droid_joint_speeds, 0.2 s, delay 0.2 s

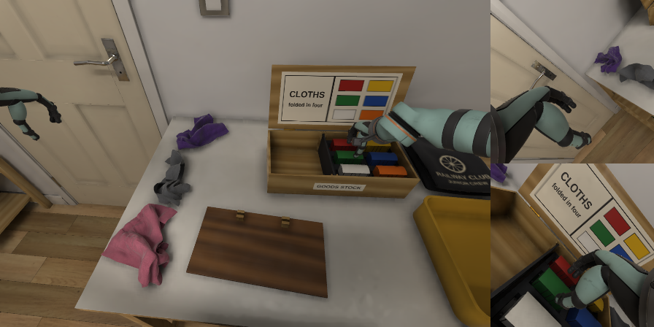R joints 94 59 -101 80 -126 39 -131, 670 -256 109, 9 0 -100, 99 7 9, 41, tips 13 13 105, 18 65 105, 4 66 105. L joints 58 98 -48 85 117 -63 18, 540 509 242, 0 0 -100, -100 7 0, 50, tips 13 -8 105, 18 -70 106, 4 -70 105. Torso joints 221. Base. Head 5 38. Camera 159 9 564, 68 7 -73, 9 -100 -1

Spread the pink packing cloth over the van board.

[0.01, 0.01, 0.00, 0.00, 0.02, 0.00, -0.02, 0.50, 0.000, 0.000, 0.000, 0.000, 0.000, 0.000, 0.000, 0.000, 0.000, 0.00, 0.00, 0.00, 0.00, 0.00, 0.00, 0.00, 0.38, 0.000, 0.000, 0.000, 0.000, 0.000, 0.000, 0.000, 0.000, 0.000, 0.000, 0.000, 0.000, 0.00, 0.00, 0.00]
